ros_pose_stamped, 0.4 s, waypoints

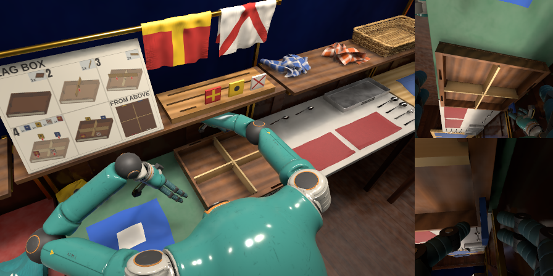R 647 -331 884, 7 -70 -71, 100 5 5, 31, tips 0 -25 145, 12 23 147, -12 23 147. L 360 76 1024, 15 -49 -86, 98 21 5, 126, tips 0 75 145, 12 -74 147, -12 -74 147. Base. Camera -167 224 1795, 61 -34 -71, -48 -88 2
right_pose: {position: {x: 0.6473, y: -0.3309, z: 0.8840}, orientation: {x: 0.644, y: 0.663, z: -0.248, w: 0.291}}
right_gripper: {position: 0.0307}
right_thumb: {thumb_x: 0.0000, thumb_y: -0.0246, thumb_z: 0.1451}
right_index: {index_x: 0.0115, index_y: 0.0232, index_z: 0.1466}
right_middle: {middle_x: -0.0115, middle_y: 0.0233, middle_z: 0.1467}
left_pose: {position: {x: 0.3601, y: 0.0758, z: 1.0239}, orientation: {x: 0.611, y: 0.746, z: -0.148, w: 0.220}}
left_gripper: {position: 0.1261}
left_thumb: {thumb_x: 0.0000, thumb_y: 0.0751, thumb_z: 0.1455}
left_index: {index_x: 0.0115, index_y: -0.0740, index_z: 0.1466}
left_middle: {middle_x: -0.0115, middle_y: -0.0740, middle_z: 0.1466}
base: {forward: 0.0000, left: 0.0000, turn_left: 0.000}

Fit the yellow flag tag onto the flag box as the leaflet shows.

right_pose: {position: {x: 0.6000, y: -0.3085, z: 0.8954}, orientation: {x: 0.661, y: 0.647, z: -0.232, w: 0.301}}
right_gripper: {position: 0.0315}
right_thumb: {thumb_x: 0.0000, thumb_y: -0.0250, thumb_z: 0.1451}
right_index: {index_x: 0.0115, index_y: 0.0237, index_z: 0.1465}
right_middle: {middle_x: -0.0115, middle_y: 0.0237, middle_z: 0.1467}
left_pose: {position: {x: 0.3601, y: 0.0758, z: 1.0236}, orientation: {x: 0.611, y: 0.746, z: -0.148, w: 0.220}}
left_index: {index_x: 0.0115, index_y: -0.0741, index_z: 0.1465}
left_middle: {middle_x: -0.0115, middle_y: -0.0741, middle_z: 0.1465}
